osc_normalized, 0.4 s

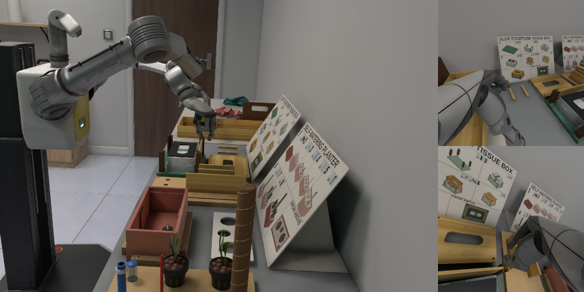R 585 -117 158, 5 -3 -100, 81 -58 6, 7, tips 16 34 134, 17 67 136, 7 47 80, -11 43 71. L 554 301 176, -6 -58 -81, -99 12 -1, 104, tips 8 13 132, 25 -114 134, 7 -114 134, -11 -116 130. Base. Camera 492 -1413 539, 11 95 -30, 99 -9 5

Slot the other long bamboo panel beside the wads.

[0.045, -0.311, -0.068, -0.006, -0.002, -0.460, 0.87, 0.000, 0.000, 0.000, 0.000, 0.000, 0.000, 0.000, 0.000, 0.000, 0.000, 0.000, 0.000, 0.001, -0.002, 0.000, 0.000, 0.000, 0.000, -1.00, 0.000, 0.000, 0.000, 0.000, 0.000, 0.000, 0.000, 0.000, 0.000, 0.000, 0.000, 0.000, 0.000, 0.000, 0.000]
